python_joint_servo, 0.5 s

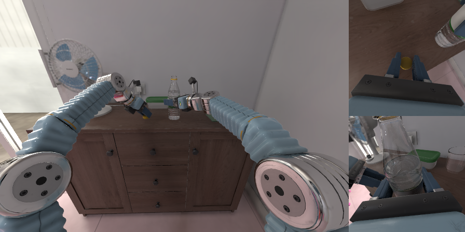R joints -50 24 -42 75 67 34 106, 659 -2 918, 72 67 -18, 68 -73 0, 65. L joints -15 23 3 54 -5 70 157, 634 129 857, 53 -38 -76, -58 -82 0, 30. Torso joints 161. Camera 66 -2 1099, 91 -2 -41, -2 -100 0
right.servo_j([-0.869, 0.411, -0.726, 1.316, 1.169, 0.594, 1.842])
right.gripper.move(0.065)
left.servo_j([-0.265, 0.409, 0.052, 0.945, -0.095, 1.216, 2.733])
left.gripper.move(0.030)
torso.move(0.161)

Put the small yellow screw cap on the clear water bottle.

right.servo_j([-1.191, 0.007, -0.755, 1.754, 0.872, 0.386, 1.916])
right.gripper.move(0.055)
left.servo_j([-0.320, 0.162, 0.079, 1.249, -0.088, 1.189, 2.757])
left.gripper.move(0.000)
